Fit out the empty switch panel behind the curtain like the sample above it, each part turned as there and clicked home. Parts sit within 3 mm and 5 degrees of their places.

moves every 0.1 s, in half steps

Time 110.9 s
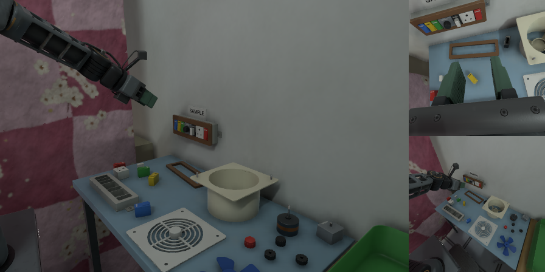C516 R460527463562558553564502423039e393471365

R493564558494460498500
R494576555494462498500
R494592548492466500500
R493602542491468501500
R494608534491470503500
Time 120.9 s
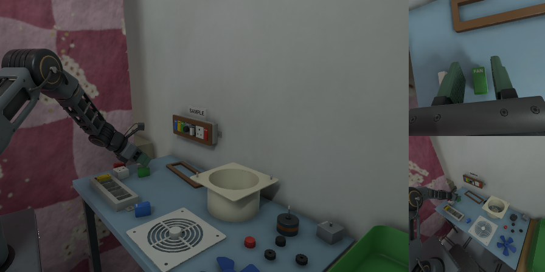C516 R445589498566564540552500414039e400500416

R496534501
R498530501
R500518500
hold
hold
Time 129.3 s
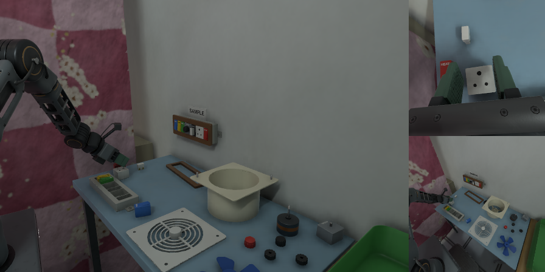C516 R423588496558565549565500424049e391495413

R500500500
hold
R500502500
R500512500502498501500
R500524500502498501492
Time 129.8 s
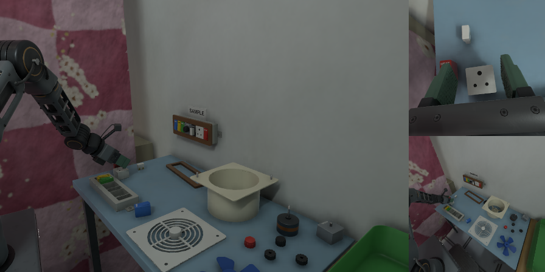C516 R423589496558564550565500424064e391496413

R501530498
R500528500
R500516500
R500506500
hold
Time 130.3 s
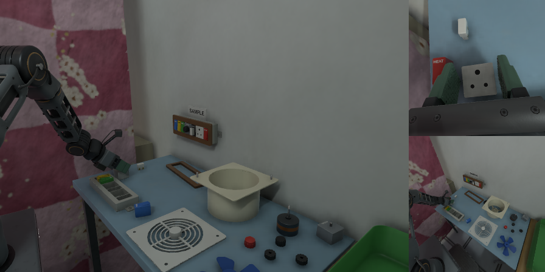C516 R423594497558564550565501424056e391499416

R500500500500500500460
R500500500500500500460
R500500500500500500460
R500500500500500500490
R500500500500500500490
R500500500500500500490
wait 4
R501488498
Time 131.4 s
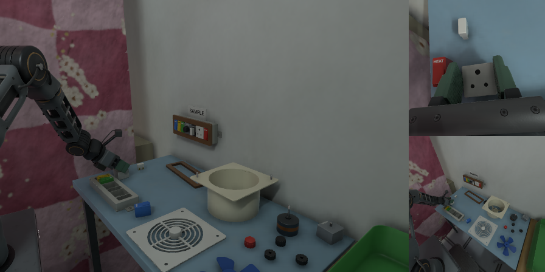C516 R423594497558564550565501424045e391499416

R501474496
R506456481
R512446462
R518450434
R524466415
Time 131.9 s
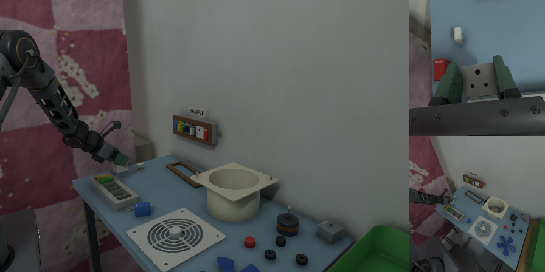C516 R425584489558564551565501424045e392489407

R527482406500502500500
R528490402
R529496400499502498500
R528500402
R526506408498502499500
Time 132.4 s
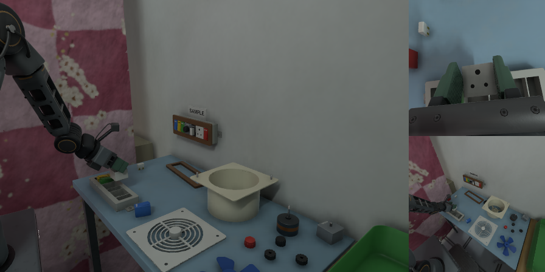C516 R432581464559564550565500424045e395479392

R523510419
R516514442500502500500
R510516467
R504514489
R501512496
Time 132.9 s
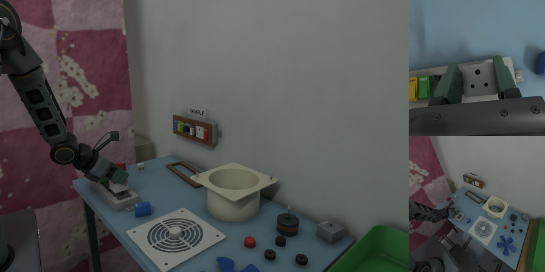C516 R436584451559564549564500423045e397478388

R500506500
hold
hold
hold
R500508500
R500518500499500502500
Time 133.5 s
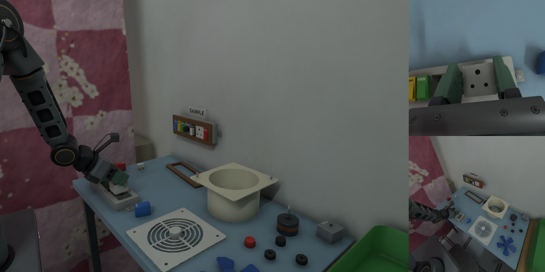C516 R436586451559564549564500423045e397478390

R500522500
R500518500
R500510500
hold
hold
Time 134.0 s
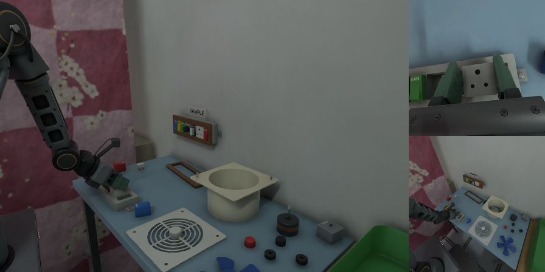C516 R436589451559564549564500423045e398480393

R500510500
R500518500
R500524500
R500524500
R500526500
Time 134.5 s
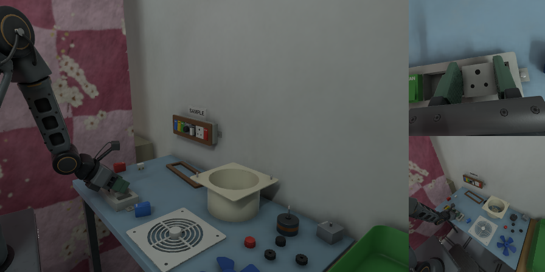C516 R436592451559563550564500423045e398482396

R500532500
R500528500
R500524500
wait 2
R500514500
R500506500
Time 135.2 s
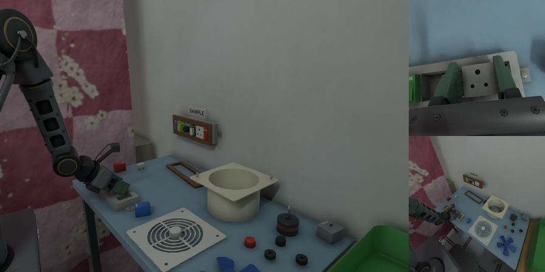C516 R436593451559563550564500423045e399483397

R500500500
R500496500
hold
hold
R500496500498500499510
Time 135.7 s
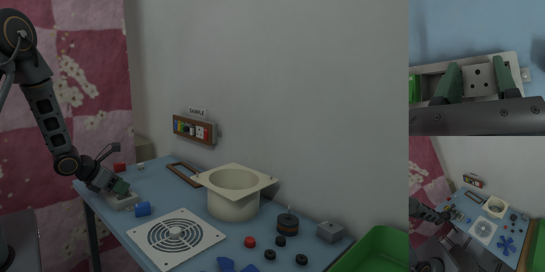C516 R436593451559564549564500423045e399482396

R500496500498500499508
hold
hold
R499500498
R500488500
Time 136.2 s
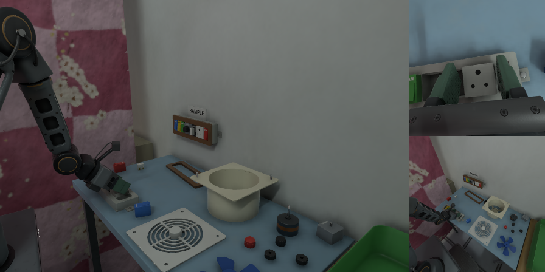C516 R436592451559564549564500423053e398482396

R502470501502500501509
R511442497508502500500
R526422491513504500500
R551420482515510498500
R575430475511514499500
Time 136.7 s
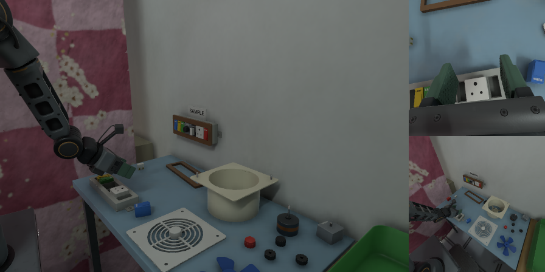C516 R443575448562560551560506421062e397475382

R591448469506518502500
R598460465503518503500
R602474462501518504500
R603482463499518504500
R603490463497516503500
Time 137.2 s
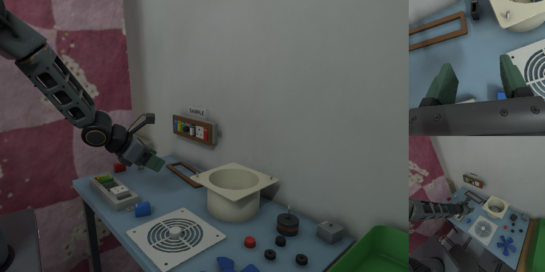C516 R469567439567561542547509412062e401473373

R604494461496514505500
R604498461496512505500
R606500461496512505500
R603502463496510505500
R603502463499508504500
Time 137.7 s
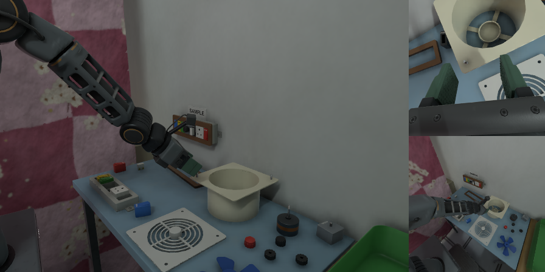C516 R496566428567566533538508408062e412476374

R604502461499506504500
R603502463
R605500465
R603500465500502500500
R603500465
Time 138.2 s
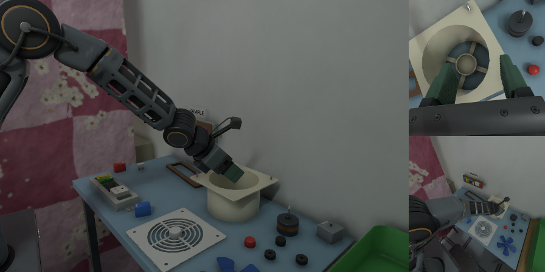C516 R524567418567567531535508407062e427483374

R605500463501498498500
R605500465499496496500
R605502465499496496500
R604506467500494494500
R604510467500494494500
